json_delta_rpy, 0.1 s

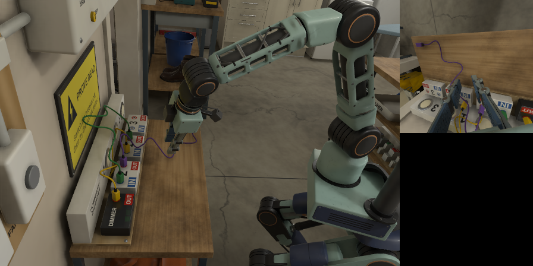R 536 173 108, 30 -26 -92, -51 77 -39, 30. Base. Camera 298 853 645, 18 -80 -57, -95 -29 10

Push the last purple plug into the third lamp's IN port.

{"arm": {"position": {"x": -2.0, "y": -10.1, "z": 0.2}, "rotation": {"roll": -2.6, "pitch": 2.5, "yaw": 2.5}}}
